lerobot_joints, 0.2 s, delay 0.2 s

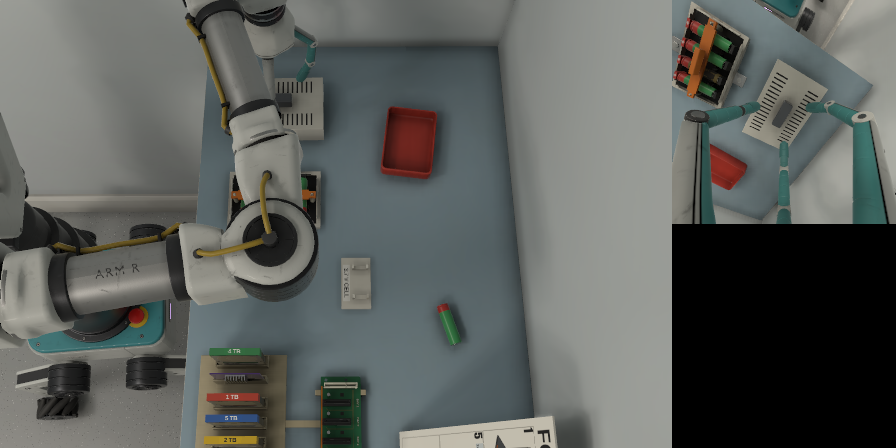R joints 95 1 -86 106 90 -94 20, 444 194 81, 0 0 -100, 8 100 0, 77, tips 0 -48 199, 38 22 200, -38 22 199. Torso joints 264. Camera 495 -418 1071, 3 35 -94, 100 -8 0
{"j1.pos": 95.4, "j2.pos": 0.7, "j3.pos": -85.8, "j4.pos": 106.1, "j5.pos": 89.8, "j6.pos": -94.4, "j7.pos": 19.8, "grip.pos": 44, "thumb_x.pos": 0.0, "thumb_y.pos": -47.7, "thumb_z.pos": 199.3, "index_x.pos": 38.2, "index_y.pos": 22.5, "index_z.pos": 199.5, "middle_x.pos": -37.6, "middle_y.pos": 21.7, "middle_z.pos": 199.2, "t1.pos": 264.1}

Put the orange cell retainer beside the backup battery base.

{"j1.pos": 95.2, "j2.pos": 12.4, "j3.pos": -84.1, "j4.pos": 118.7, "j5.pos": 91.4, "j6.pos": -95.5, "j7.pos": 20.7, "grip.pos": 44, "thumb_x.pos": 0.0, "thumb_y.pos": -45.2, "thumb_z.pos": 199.1, "index_x.pos": 39.1, "index_y.pos": 22.9, "index_z.pos": 199.3, "middle_x.pos": -38.3, "middle_y.pos": 21.7, "middle_z.pos": 199.1, "t1.pos": 264.2}
